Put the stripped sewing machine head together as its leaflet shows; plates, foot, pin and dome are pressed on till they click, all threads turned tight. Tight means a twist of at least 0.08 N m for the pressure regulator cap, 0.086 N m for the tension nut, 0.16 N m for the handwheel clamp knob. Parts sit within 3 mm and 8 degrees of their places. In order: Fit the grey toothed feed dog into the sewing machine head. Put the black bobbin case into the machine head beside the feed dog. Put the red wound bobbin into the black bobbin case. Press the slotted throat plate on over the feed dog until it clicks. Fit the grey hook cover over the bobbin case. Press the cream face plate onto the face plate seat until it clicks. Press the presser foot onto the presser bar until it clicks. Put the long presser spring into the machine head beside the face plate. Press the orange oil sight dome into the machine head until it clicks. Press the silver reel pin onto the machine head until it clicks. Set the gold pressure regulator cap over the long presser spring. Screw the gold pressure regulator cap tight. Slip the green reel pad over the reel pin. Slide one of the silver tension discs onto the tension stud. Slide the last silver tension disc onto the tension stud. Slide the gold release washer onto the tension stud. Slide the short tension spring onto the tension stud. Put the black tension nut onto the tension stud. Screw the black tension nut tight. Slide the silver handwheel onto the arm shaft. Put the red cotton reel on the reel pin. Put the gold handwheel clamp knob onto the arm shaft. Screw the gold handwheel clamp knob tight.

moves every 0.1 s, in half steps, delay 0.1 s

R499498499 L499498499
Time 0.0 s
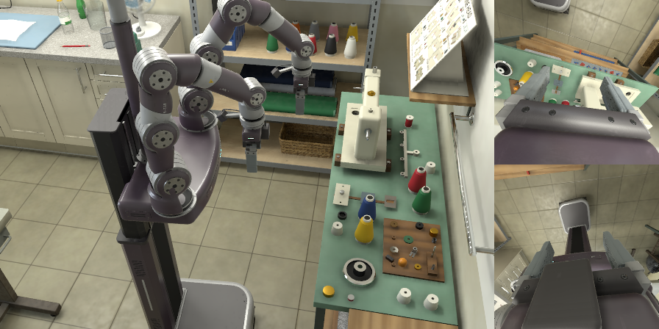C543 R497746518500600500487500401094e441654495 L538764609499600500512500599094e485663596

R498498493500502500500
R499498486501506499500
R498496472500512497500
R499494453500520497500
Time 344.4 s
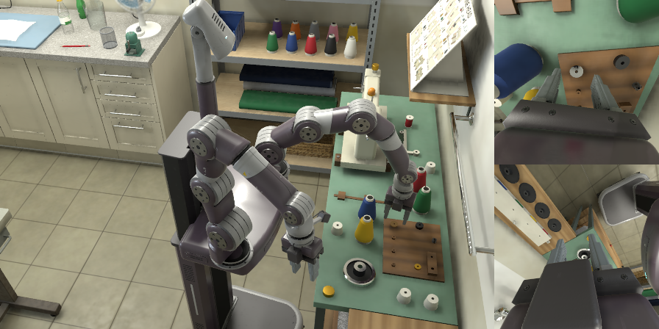C543 R528779440511599491420514559044e470693481 L621849546499600500588501453057e579736552

L499526501
L499526501
L499520501
L497514500
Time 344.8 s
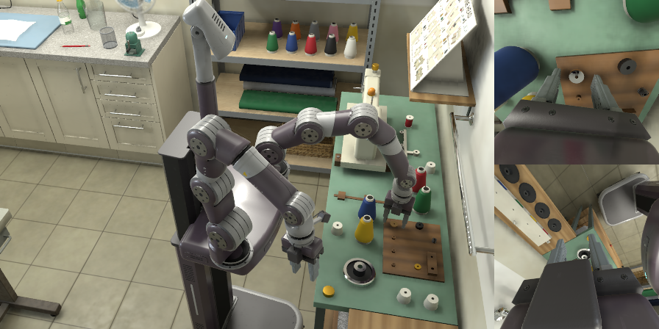C543 R528779440511599491420514559044e470693481 L621854546499600501588501453057e580739552

hold
L497500500
hold
hold
hold
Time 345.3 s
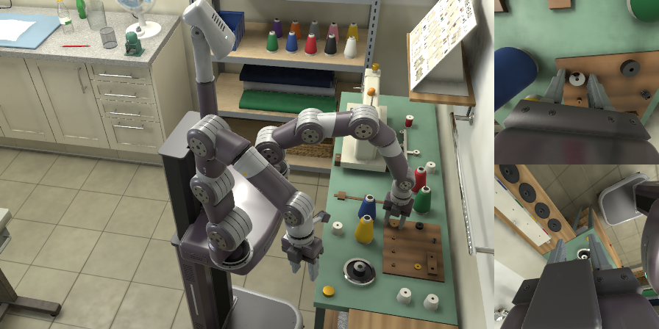C543 R528779440511599491420514559044e470693481 L621856546499600500588501453042e581741552

hold
L500498500500498500500
hold
L499498501
L499498501500500500460
L499498501500500500460
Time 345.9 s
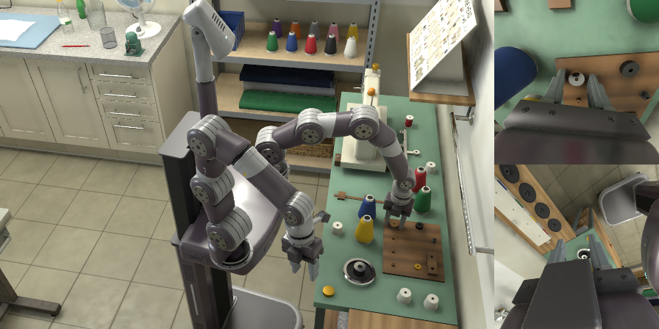C543 R528779440511599491420514559044e470693481 L621856546499600500589501454042e581741552

L497498500500500500470
hold
L499496499
L500488500
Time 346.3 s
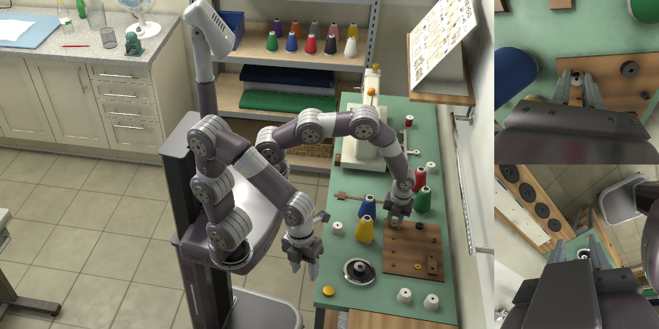C543 R528779440511599491420514559044e470693481 L621856546499600501589501454025e581741552

L500480500
L497476500
L497476500
L497482500
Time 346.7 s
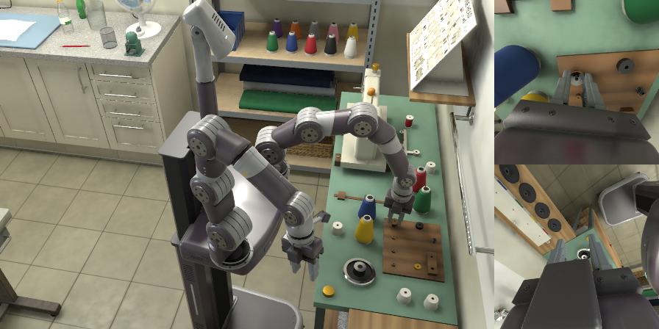C543 R528779440511599491420514559044e470693481 L621851546499600501589501454025e580737552

L499486501
hold
hold
L499498499
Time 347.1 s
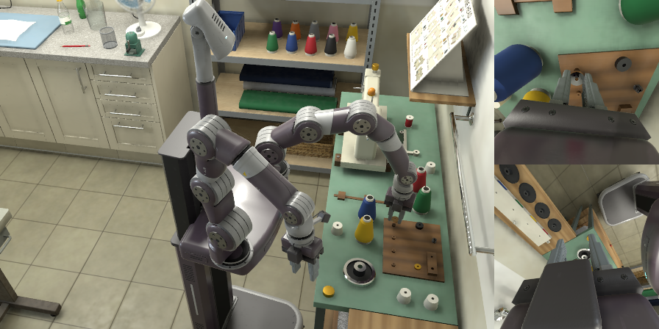C543 R528779440511599491420514559044e470693481 L621850546499600501589501454025e579736552

hold
hold
hold
L501488508501500496500
L503476521501500493500
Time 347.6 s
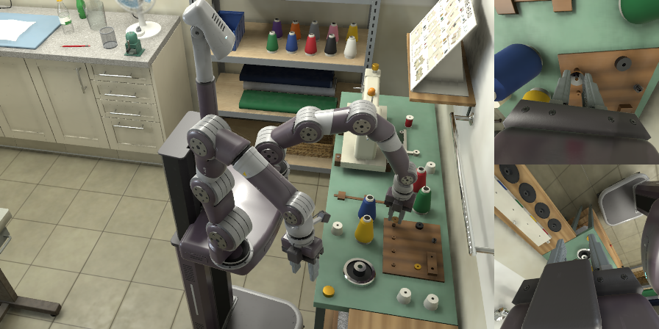C543 R528779440511599491420514559044e470693481 L621849546499600501589501454025e579736552

L508458539502498486500
L513440554502496480500
L515426564503496476500
L514420569505498473500
